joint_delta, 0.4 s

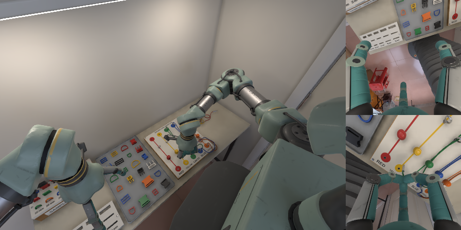R joints 81 47 -103 131 -136 95 -32, 357 -195 844, 0 0 -100, 0 -100 0, 0, tips 0 -7 134, 7 4 134, -6 4 134. L joints 111 42 -93 120 -108 112 -48, 405 171 1070, 0 0 -100, 0 -100 0, 142, tips 0 82 147, 71 -41 147, -71 -41 147. Torso joints 366. Base. Camera 159 149 1537, 43 -54 -73, -78 -62 -1

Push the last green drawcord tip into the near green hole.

Rt500506496i493495495m507496495 B500500500
